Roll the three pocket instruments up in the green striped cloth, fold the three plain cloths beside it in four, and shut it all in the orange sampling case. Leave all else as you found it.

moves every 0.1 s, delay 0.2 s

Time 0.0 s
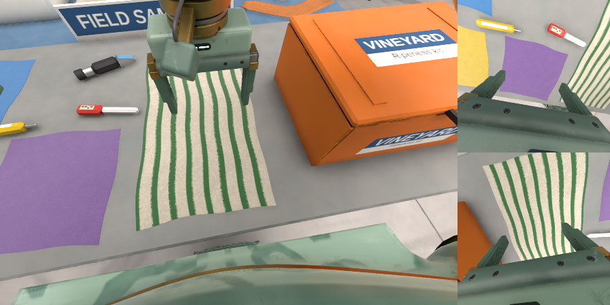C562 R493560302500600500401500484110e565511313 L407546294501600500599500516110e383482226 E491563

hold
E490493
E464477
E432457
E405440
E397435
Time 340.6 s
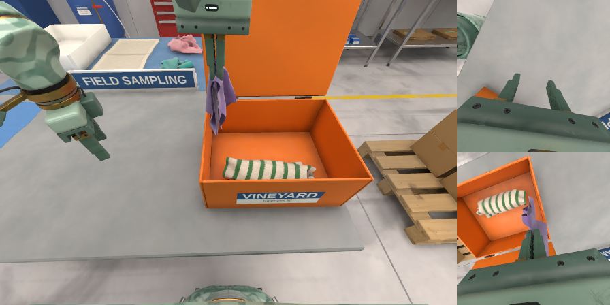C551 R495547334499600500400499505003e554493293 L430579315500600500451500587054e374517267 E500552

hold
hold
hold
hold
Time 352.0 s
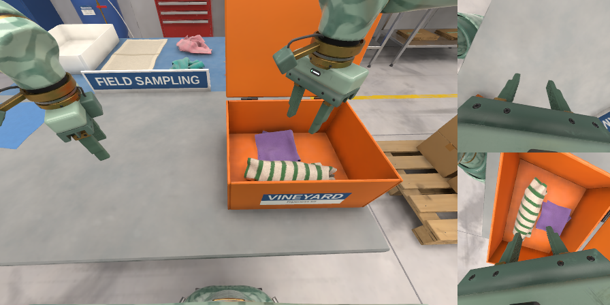C551 R540565320500600500444500583050e600499284 L430579315500600500451500587054e374517267 E500552

B502547499
B502551499
B502553499
B502556499
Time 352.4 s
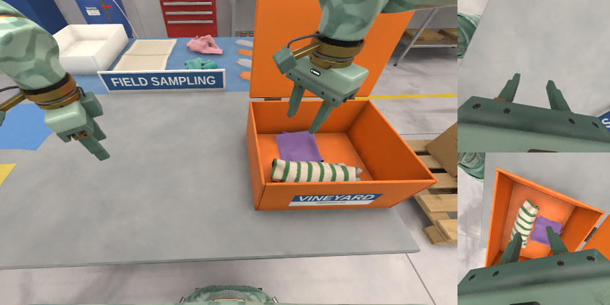C551 R540565320500600500444500583050e599499284 L430579315500600500451500587054e373517267 E500552

B502557499
B502559499
B502561499
B502562499
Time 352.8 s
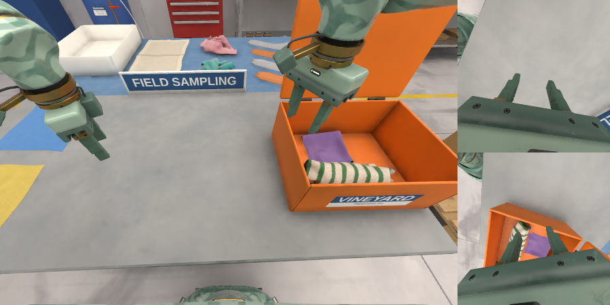C551 R540565320500600500444500583050e599499284 L430579315500600500451500587054e373517267 E500552

B502564499
B502565499
B503566499
B503567499
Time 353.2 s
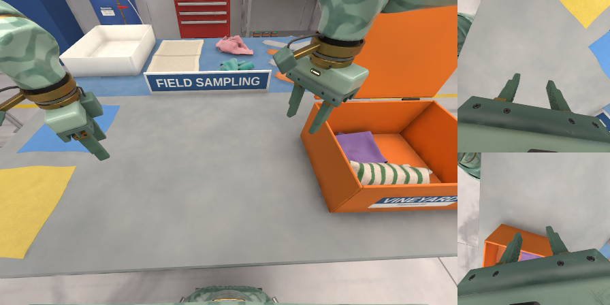C551 R540565320500600500444500583050e599499284 L430579315500600500451500587054e372517267 E500552

B502565499
B502565498
B503565498
B503565499
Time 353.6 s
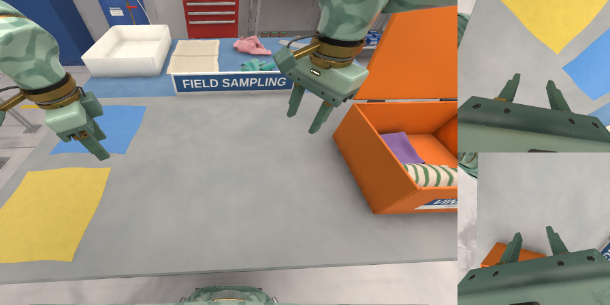C551 R540565320500600500444500583050e599499284 L430579315500600500451500587054e373517267 E500552

B502564499
B502563499
B502562499
B502561499
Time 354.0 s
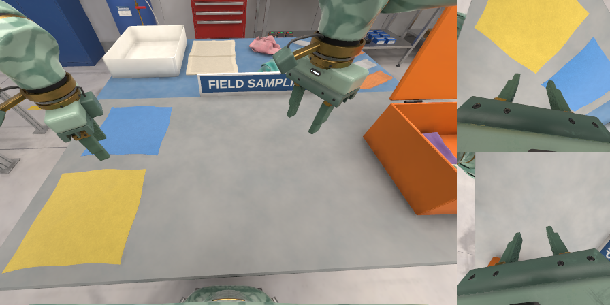C551 R540565320500600500444500583050e599499284 L430579315500600500451500587054e373517267 E500552

B502559499
B502557499
B502554499
B502553499
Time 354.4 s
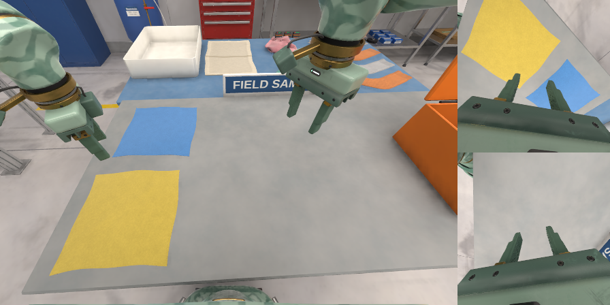C551 R540565320500600500444500583050e600499284 L430579315500600500451500587054e373517267 E500552

B502550499
B502546499
B502544499
B501541499
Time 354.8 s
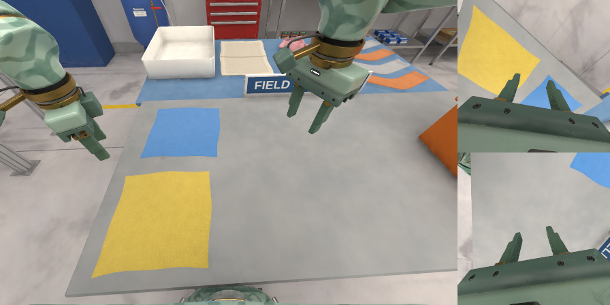C551 R540565320500600500444500583050e600499284 L430579315500600500451500587054e374517267 E500552

B501537499
B501535500
B501531500
B501527500
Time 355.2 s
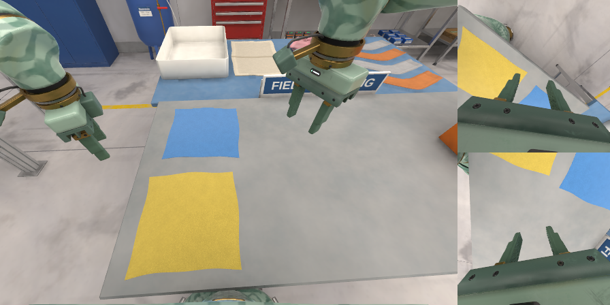C551 R540565320500600500444500583050e601499284 L430579315500600500451500587054e374517267 E500552

B501523499
B501519499
B501515500
B500511500
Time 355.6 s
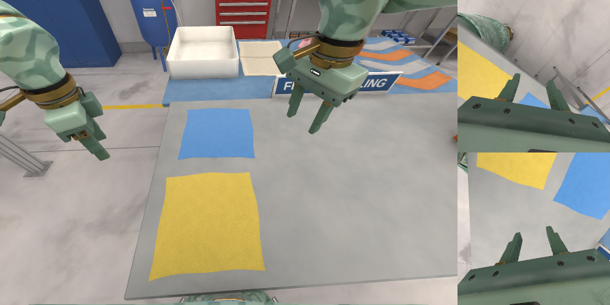C551 R540565320500600500444500583050e602499284 L430579315500600500451500587054e375517267 E500552

B500507500
hold
hold
hold
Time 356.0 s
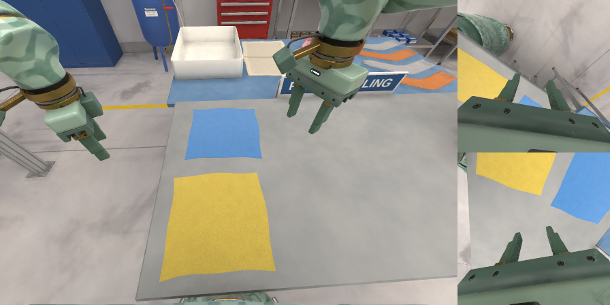C551 R540565320500600500444500583050e602499284 L430579315500600500451500587054e376517267 E500552

hold
hold
R496507491500504501500 L509504493500504499497
R492515482499509502500 L519508486501508498500
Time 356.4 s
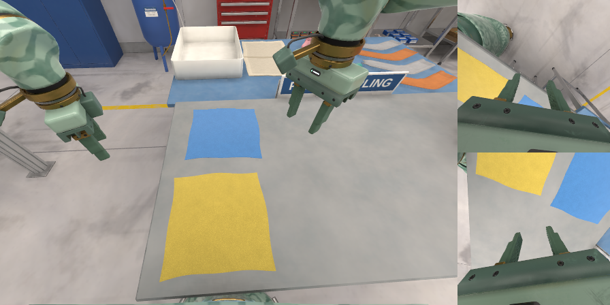C551 R540565320500600500444500583050e602499284 L430579315500600500451500587054e376517267 E500552

R489521476499512502500 L526512481501510498500
R486524473499513502500 L529514478501512497500
R485526473499513503500 L530515477501513497500
R485527473499513503497 L531515477501512497496
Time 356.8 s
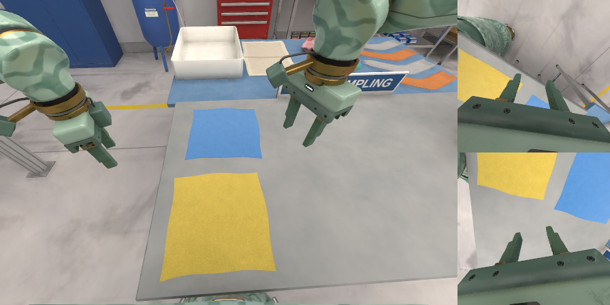C551 R536572313498600499455499589050e603503286 L438583309502600501462500592051e377519269 E500552

R487526476499512503500 L529515479501510497500
R488525480499511503500 L526515481501508497500
R488525483499509503500 L523517482500507497500
R488525485499508503500 L522518484500506497500
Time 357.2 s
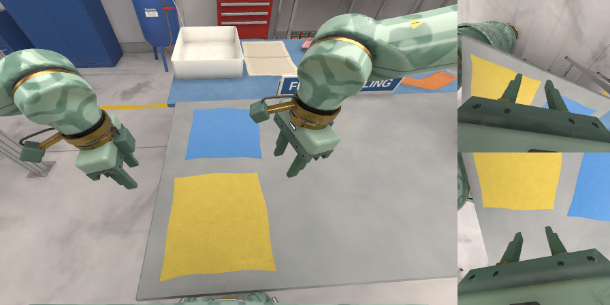C551 R530583302494600499472499596047e602509289 L450590300506600502478500597047e380521275 E500552

R489526486499507503500 L521518484500505497500
R490526487500506503500 L520518485501504497500
R490525488500505502500 L519518486501504497500e511508514
R490522490500505502500 L517516487500504497500
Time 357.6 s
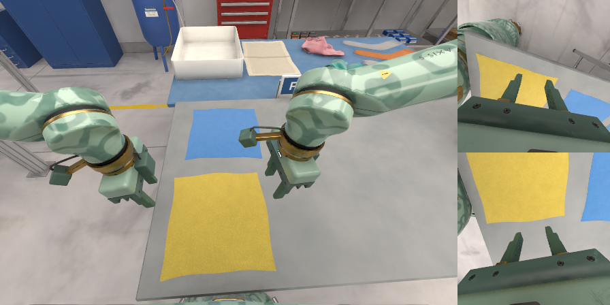C551 R525594296490599498483500599047e599516294 L460597293510599501486500599047e385525282 E500552

R491520491500505502500 L515514488500504498500
R494517493500504502500 L512512491500503498500
R497510495e497505503 L507507495
L502502498
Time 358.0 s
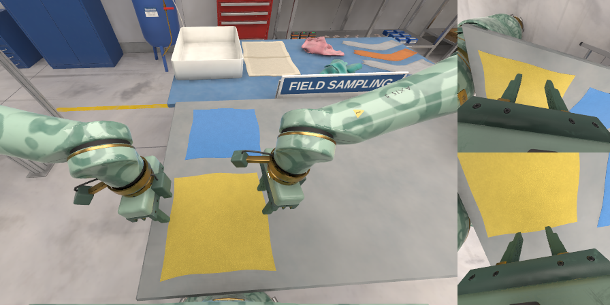C551 R522604292487599499491500600047e596523297 L467604288513599501492500600047e390529287 E500552

R499499499500500500500
hold
hold
hold
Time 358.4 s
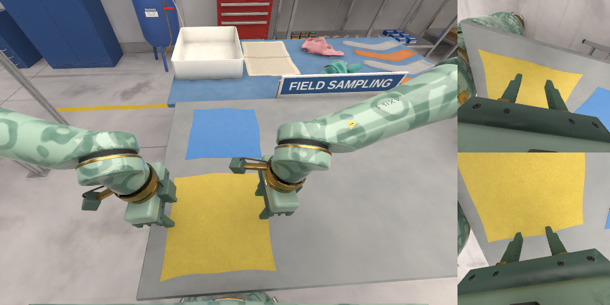C551 R521606291486599499492500600047e595523298 L468606287514599501492500600047e391529288 E500552

R500500500
R501500501
hold
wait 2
R500503499 L501504499
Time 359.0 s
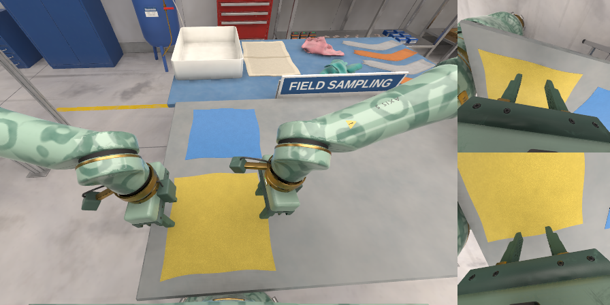C551 R521606292486599499492500600047e595523298 L468606287514599501492500600047e391529288 E500552

R500508499 L501508499500500501500
R500511498500500499500 L501511499
R500513498 L501513499
R500513498500501499500 L501514498
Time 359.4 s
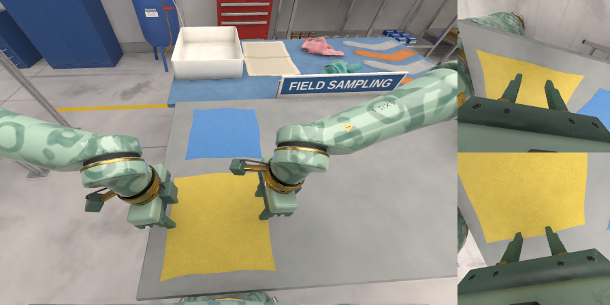C551 R521609291487599499492500600047e594525298 L468609287513599501492500600047e392531289 E500552

R500513498 L501513498500501501500
R500512498 L501511499
R500510499 L501509499
R500505499 L500505499
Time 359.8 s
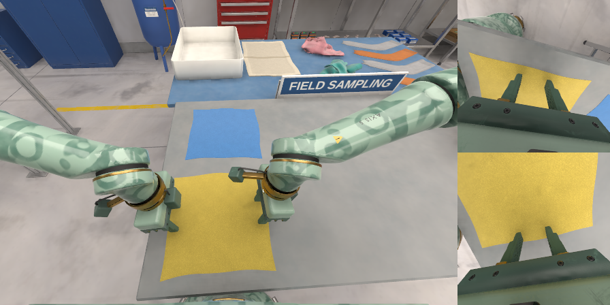C551 R521614291488599499493500600047e593529300 L468614287512599501493500600047e394534291 E500552

R500501499
hold
hold
R500500500 L500500500
R500501500 L500502500
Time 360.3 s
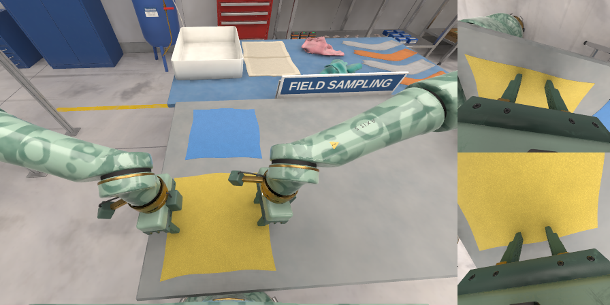C551 R521616290487599499493500600047e593530300 L468616286512599501493500600047e394535291 E500552

R500502499
R500503499 L501502499
L501503499
L500503500500500500497
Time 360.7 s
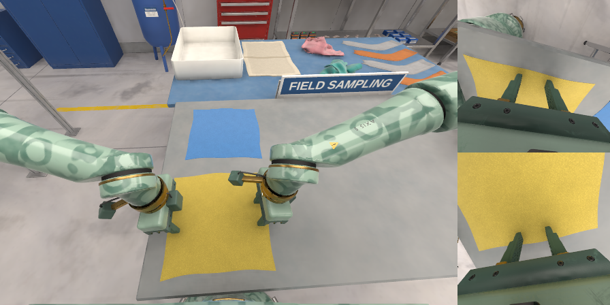C551 R521616291487599499493500600047e593530300 L469616287512599501493500600047e394536291 E500552

R500502500500500500490 L500503500500500500490
R500502500500500500490
R500502500501500500490
L500502500
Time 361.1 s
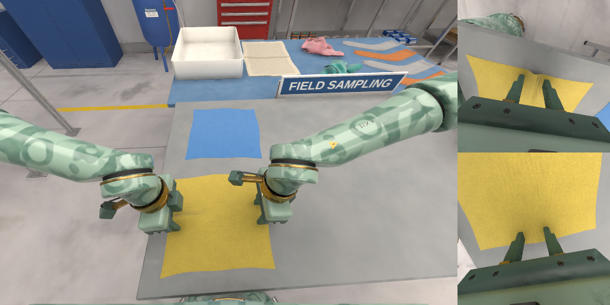C551 R521616291488599499493500600037e593530300 L469617287512599501493500600038e394536291 E500552

R500503500500500500503 L500502500500500500494
R500502500
hold
hold
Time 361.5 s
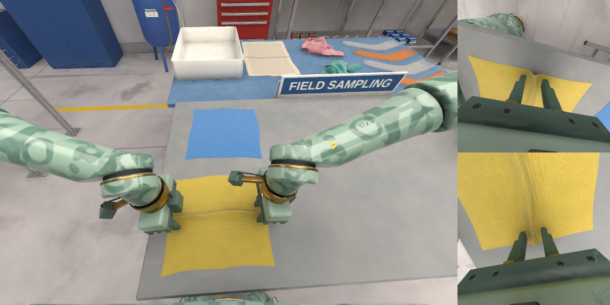C551 R521616291488599499493500600033e593530300 L469616287512599501493500600032e394536291 E500552

R500502500500500500492 L500502499501500500493
hold
hold
L500503500
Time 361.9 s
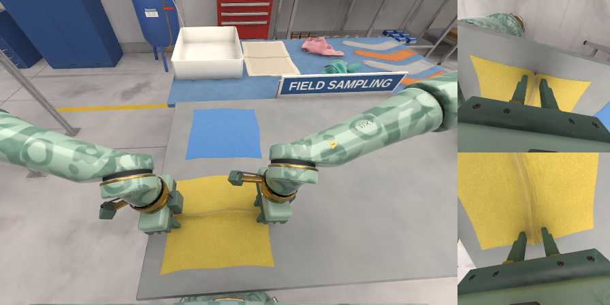C551 R521616291488599499493500600025e593530300 L469616287512599501493500600024e394536291 E500552

R500503500501500500493 L500503500500500500494
L500502500
R500502500
hold
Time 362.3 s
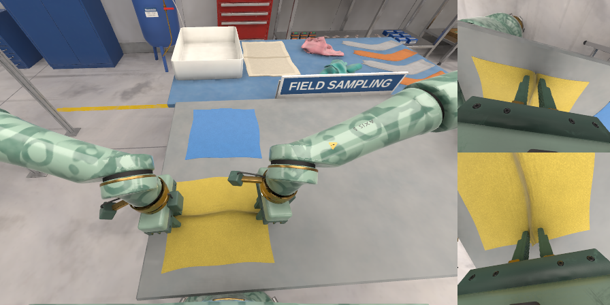C551 R521616291488599500493499600018e592530300 L469616287512599501493500600019e394536291 E500552

R500502500500500500494 L500503500500500500492
hold
L499502500
R500503500
R500503500500500500495 L500502500500499500496
L500503500
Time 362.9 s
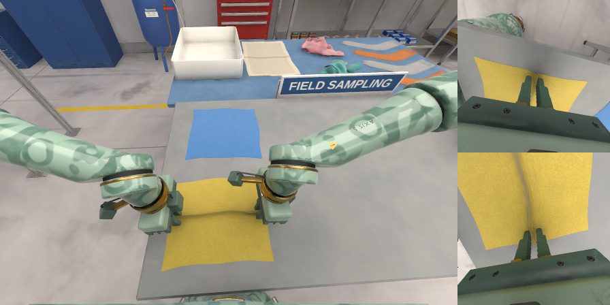C551 R521616291488599499493500600012e592530300 L469616287512599501493500600011e394536291 E500552

R500502500 L500503500500500500500
hold
R500502501500500500495 L500502500
hold
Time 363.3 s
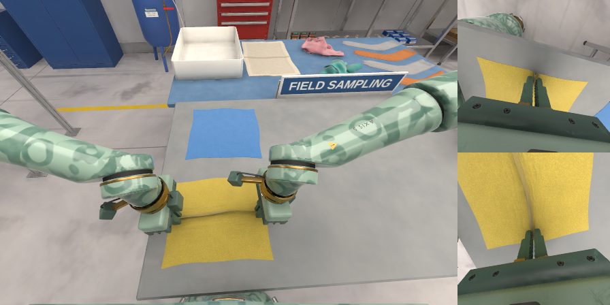C551 R521616290488599499493500600006e592530300 L469616287512599501493500600006e394536291 E500552

R500503500
hold
R500502500 L500503500500500500495
hold
hold
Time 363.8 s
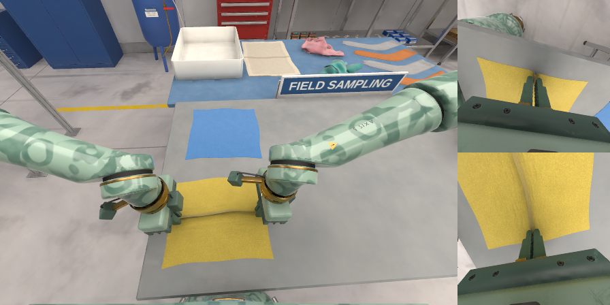C551 R521616291488599499493500600002e592530300 L469616287512599501493500600006e394536291 E500552

R500503500 L500502500
hold
hold
R500502500 L500503500
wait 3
R500497500 L500498500
R500492500 L500492500
R500487499 L500486499
R500484499 L500483499
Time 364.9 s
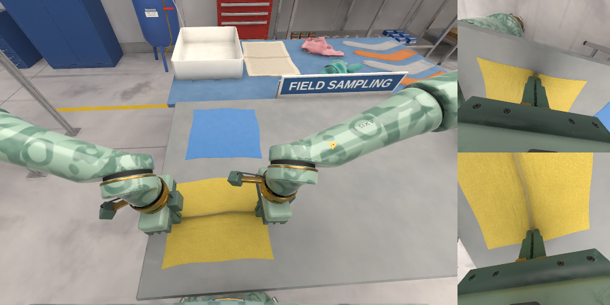C551 R521615290488599499493500600002e593529300 L469616286512599501493500600002e394535291 E500552

R500482499 L500482499
R500481499499501500500 L500481500
R500478499 L500478500
R500475498 L500474500
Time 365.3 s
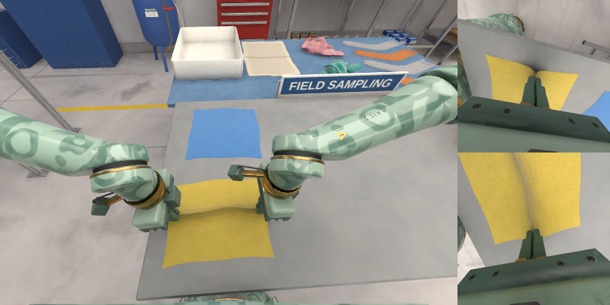C551 R521608290488599499493500600002e594524298 L469609286512599501493500600002e393531290 E500552

R500471497 L499471499499501500500
R500468497500501500500 L500469499
R500469497 L500470500500501500500
R500473497500501500500 L500473500500502500500
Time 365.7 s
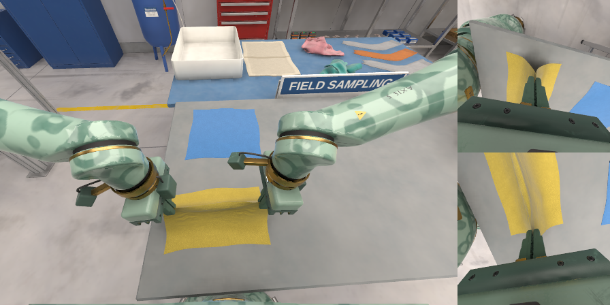C551 R521599290488599499493500600002e596519297 L468599287512599501493500600002e392526288 E500552

R500481498500502500500 L500480500
R501488500 L501488501500502500500
R501499501499502500500 L501499503499502500500
R501507503498502500500 L500508506498502500500
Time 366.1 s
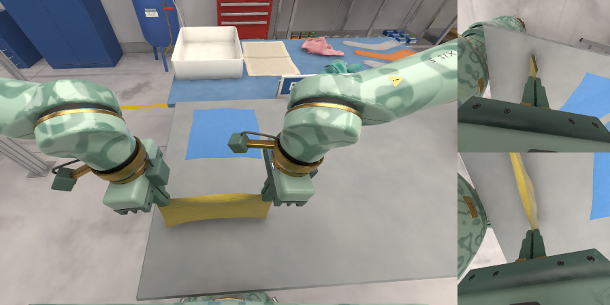C551 R521587289488599500496500600002e598512293 L469587287512599500496500600002e390519285 E500552

R500513505497502500500 L500513509498502500500
R500515506497502500500 L500514511498502500500
R501514510496502500500 L500513513496501500500
R501512513495501500500 L500512515495501500500
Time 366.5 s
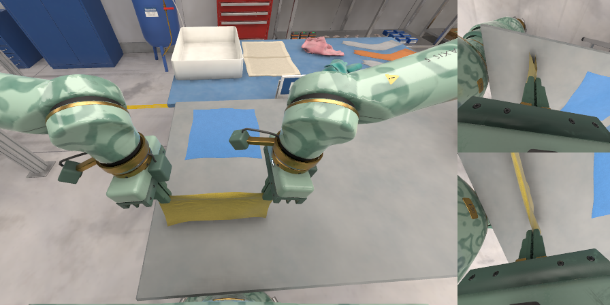C551 R521590290488599496499503600002e598516295 L469590290512599497499503600002e391522287 E500552

R500510517494500500500 L500511518494500500500
R500510519493500500500 L500510520493500500500
R500511520492500500500 L500510519492500500500
R501512519492500500500 L500511518492500500500e509505508
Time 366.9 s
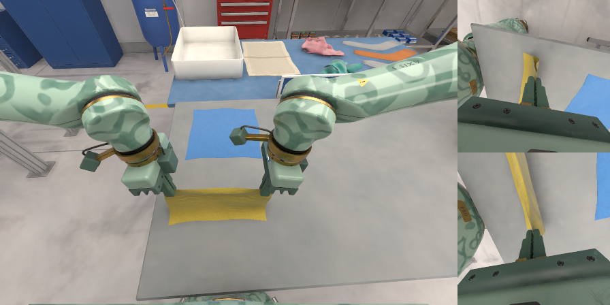C551 R521595296488599490500510599002e597519296 L469595296512599490500510600002e392524288 E500552

R501512517493500500500 L500512517492500500500e509505508
R500512516493500500500 L500512517493500500500
R500512516493500500500 L500513516493500500500
R500512515493500500500 L500513515493500500500
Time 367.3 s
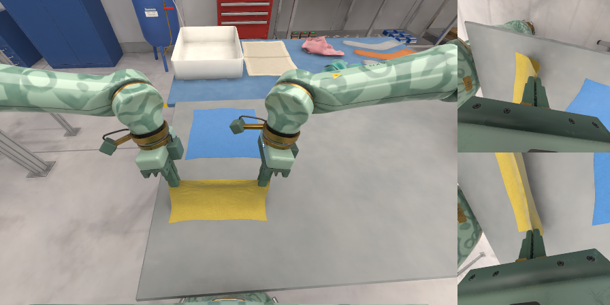C551 R522600304488597478500522598002e595524298 L469600303512597478500522598002e396527292 E500552

R500512514493500500500 L500512514494500500500
R500512513494500500500 L499511513494500500500
R500512512495500500500 L500511512495500500500
R501511512495500500500 L500512512495500500500
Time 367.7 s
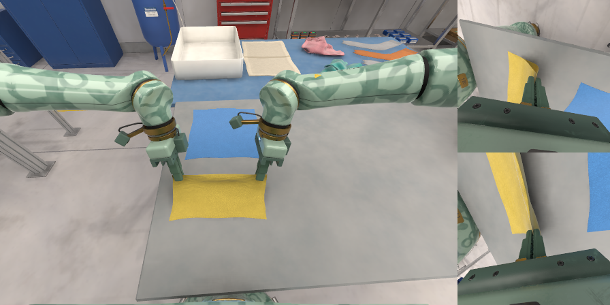C551 R521606311488593467500534594002e590530301 L469606311512594467500533594002e402532296 E500552

R501511511495500500500 L500511511495500500500
R500510510496500500500 L500510510496500500500
R500509509497500500500 L499509509497500500500
R500507507497500500500 L500507507497500500500
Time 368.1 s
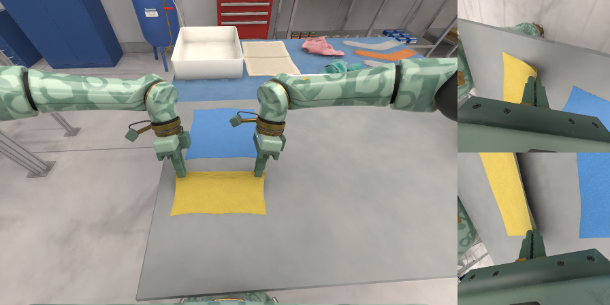C551 R521611316488591459500541591002e585535303 L469611316513591460500541591002e407535299 E500552

R500504504 L500504504
hold
hold
hold
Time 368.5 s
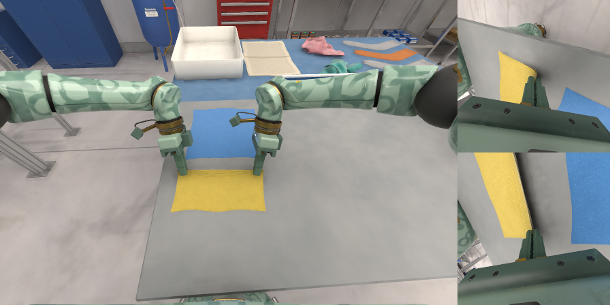C551 R521613319488589456499544590002e583537303 L469613319513589456500544590002e409537300 E500552

hold
R500500500500500500510 L500499500500500500510
R500499500500500500511 L500498500500500500511
L500498500
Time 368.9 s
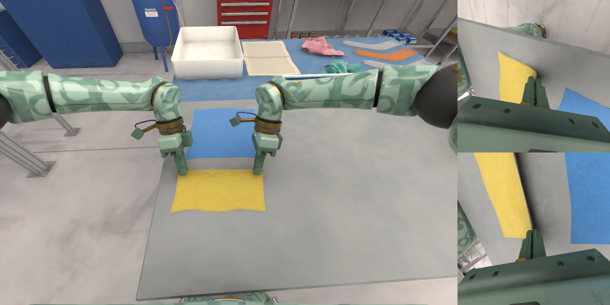C551 R521613319488589457499544590004e583537304 L469613319513589457500544590003e409537300 E500552

R500499500500500500507 L500498500500500500507
R500499500 L500497500
R500498500500500500506 L500497500500500500506
R500498501 L500497501
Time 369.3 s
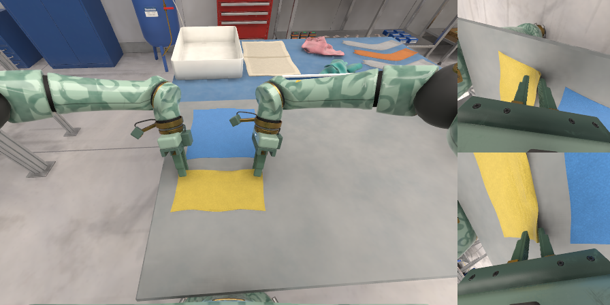C551 R521613319488589456499544590020e583537304 L469613319513589457500544590020e409537300 E500552

R500497502500500500505 L500496502500500500505
R500494503501500500500 L500492504501500500500
R500490506502500500504 L500488506502500500504
R500486509504500500500 L500485509504500500500
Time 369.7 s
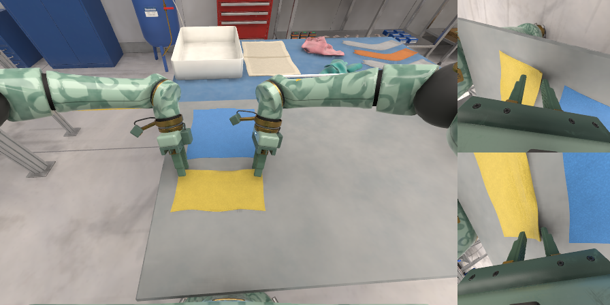C551 R521612320488589456500544590031e583536304 L469612319513589456500544590031e410536300 E500552

R500484513505500500504 L500484513505500500504
R501483518507500500500 L500484518507500500500
R501484523509500500504 L501485523509500500504
R501485530512500500500 L501486530512500501500
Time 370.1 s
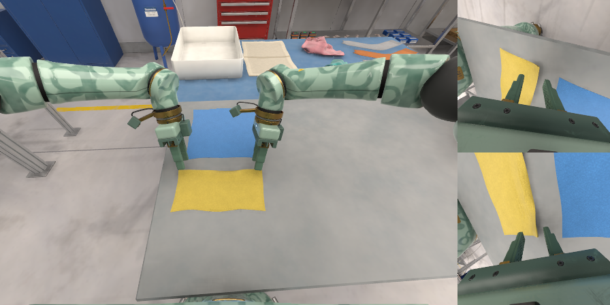C551 R521606325488592462500538592039e583531304 L469605325513592462500538592039e410532300 E500552

R502487535514500500503 L501487535514500501503
R502490537514500500500 L502489537514500500500
R502494535512500500500 L502493535512500500500
R502499532509500500500 L501499531509499500500
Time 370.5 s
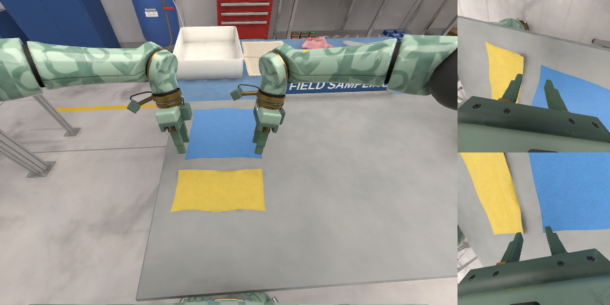C551 R522600338487597479500521598046e581527303 L469600338512597479500521598046e413528301 E500552

R502503530507499500500 L502504529508499500500
R501507528506499500500 L502508526506499500500
R501509527506499500500 L501509525506499500500
R502510525505500500500 L500510524505499500500
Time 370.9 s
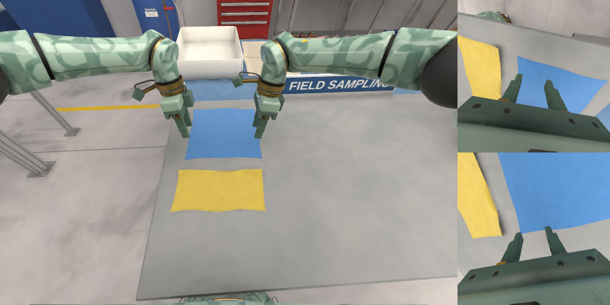C551 R523601352487599490499510600046e576529305 L470600351512599491499509600046e418530303 E500552

R502511522505500500500 L501510522504500500500
R501510520504499500500 L501509519504499500500
R500508517504499500500 L501508515504499500500
R500503510 L500504509
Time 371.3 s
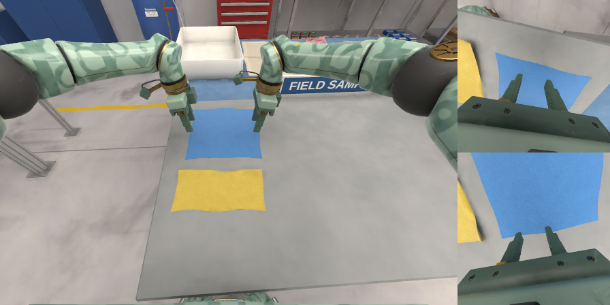C551 R523605362487599497498503600046e570534306 L470604361512599497498503600046e424534304 E500552

hold
hold
hold
R500503500 L500503500
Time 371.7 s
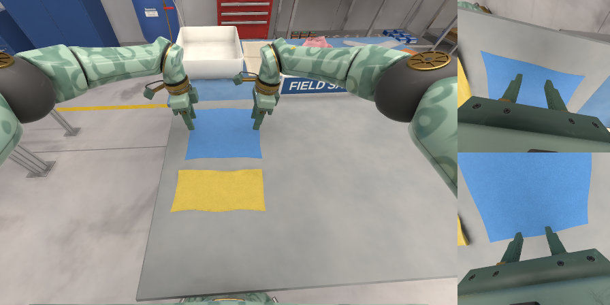C551 R523607366487599500497500600046e568536306 L471606364513599500497500600046e425535305 E500552

R500507500 L501507501
R500510500 L501510501
R501511501 L501511501
R501512501 L501512500
